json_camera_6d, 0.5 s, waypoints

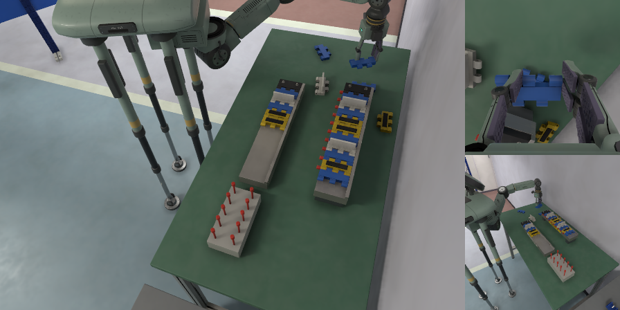R 511 -379 1347, 10 57 81, 99 -13 -3, 53. Base. Camera 1035, -9 -58 -81
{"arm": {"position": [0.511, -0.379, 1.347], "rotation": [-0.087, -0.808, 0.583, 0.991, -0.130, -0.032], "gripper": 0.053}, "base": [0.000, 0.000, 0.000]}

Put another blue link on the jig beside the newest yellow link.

{"arm": {"position": [0.414, -0.337, 1.283], "rotation": [0.672, -0.638, 0.376, 0.735, 0.512, -0.445], "gripper": 0.044}, "base": [0.000, 0.000, 0.000]}
